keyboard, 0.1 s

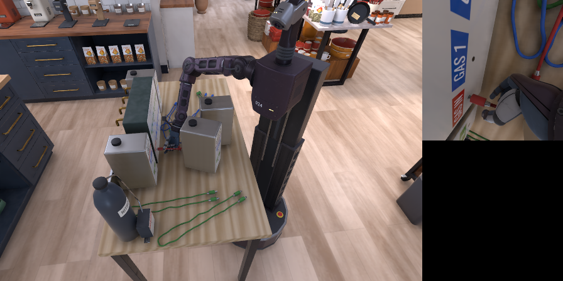R -250 910 823, -40 15 -91, -2 98 18, 14, tips 12 20 104, 12 58 105, 6 36 62, -8 34 55, -17 33 50. Base. Camera 1830, 0 71 70, 100 0 0

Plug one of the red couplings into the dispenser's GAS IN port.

> r4 w4 x1
